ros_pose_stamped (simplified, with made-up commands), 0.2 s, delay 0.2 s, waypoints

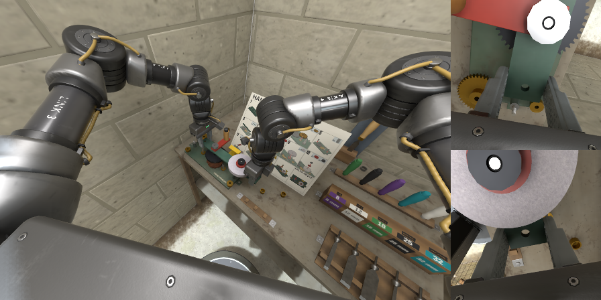R 437 -33 119, 1 0 -100, 86 -51 1, 40. L 580 207 119, 0 1 -100, -86 51 0, 40. Base. Camera 129 16 621, 64 14 -76, 21 -98 0
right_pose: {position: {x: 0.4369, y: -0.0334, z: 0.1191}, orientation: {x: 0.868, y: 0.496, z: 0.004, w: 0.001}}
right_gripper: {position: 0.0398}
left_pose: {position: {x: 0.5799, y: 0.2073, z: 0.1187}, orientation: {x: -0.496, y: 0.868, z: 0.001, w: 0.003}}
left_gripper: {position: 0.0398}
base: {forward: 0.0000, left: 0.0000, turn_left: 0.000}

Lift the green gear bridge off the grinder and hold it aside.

right_pose: {position: {x: 0.3872, y: -0.1126, z: 0.1220}, orientation: {x: 0.868, y: 0.497, z: 0.000, w: 0.001}}
right_gripper: {position: 0.0299}
left_pose: {position: {x: 0.5306, y: 0.1271, z: 0.1223}, orientation: {x: -0.494, y: 0.870, z: 0.000, w: 0.000}}
left_gripper: {position: 0.0297}
base: {forward: 0.0002, left: 0.0000, turn_left: 0.001}
